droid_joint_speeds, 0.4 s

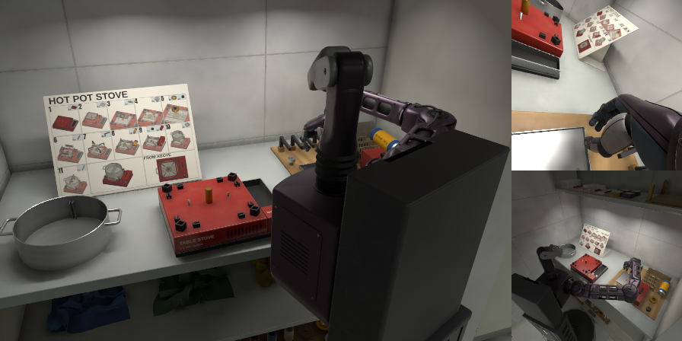R joints 117 81 -113 88 110 -59 -27, 484 -404 91, 1 0 -100, 87 49 1, 16, tips 13 25 104, 20 53 105, 5 53 105, -8 34 56, -18 33 50. Torso joints 537. Base. Camera -339 466 643, 69 -55 -47, -62 -79 1

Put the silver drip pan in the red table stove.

[-0.32, -0.11, 0.09, -0.15, 0.57, -0.27, -1.24, 0.80, 0.000, 0.000, 0.000, 0.000, 0.000, 0.000, 0.000, 0.000, 0.000, 0.000, 0.000, 0.000, 0.000, 0.000, 0.000, 0.000, 0.000, 0.000, 0.000]
